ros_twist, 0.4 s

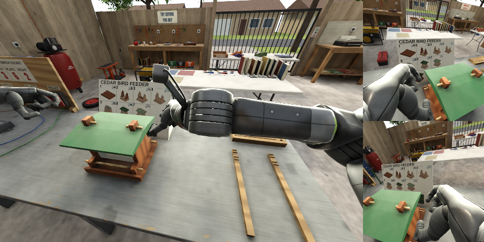R 420 154 255, 3 74 -67, 100 -4 0, 30, tips 16 16 107, 16 78 107, 6 44 74, -10 40 66, -21 39 59. L 420 551 257, -4 -68 -73, -100 6 -1, 30, tips 16 -16 107, 16 -78 107, 6 -43 74, -10 -40 66, -21 -39 60. Base. Head 10 31. Camera 130 19 493, 78 15 -60, 17 -98 -1

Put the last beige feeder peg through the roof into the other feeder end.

right_twist: {linear: {x: -0.025, y: -0.042, z: 0.025}, angular: {x: 0.00, y: 0.00, z: 0.00}}
right_gripper: {position: 0.031}
right_thumb: {thumb_x: 0.000, thumb_y: 0.000, thumb_z: 0.000}
right_index: {index_x: 0.000, index_y: 0.000, index_z: 0.000}
right_middle: {middle_x: 0.000, middle_y: 0.000, middle_z: 0.000}
right_ring: {ring_x: 0.000, ring_y: 0.000, ring_z: 0.000}
right_little: {little_x: 0.000, little_y: 0.000, little_z: 0.000}
left_twist: {linear: {x: -0.026, y: 0.040, z: 0.026}, angular: {x: 0.00, y: 0.00, z: 0.00}}
left_gripper: {position: 0.030}
left_thumb: {thumb_x: 0.000, thumb_y: 0.000, thumb_z: 0.000}
left_index: {index_x: 0.000, index_y: 0.000, index_z: 0.000}
left_middle: {middle_x: 0.000, middle_y: 0.000, middle_z: 0.000}
left_ring: {ring_x: 0.000, ring_y: 0.000, ring_z: 0.000}
left_little: {little_x: 0.000, little_y: 0.000, little_z: 0.000}
cmd_vel: {linear: {x: 0.000, y: 0.000}, angular: {z: 0.000}}
head: {pan: 0.00, tilt: 0.00}
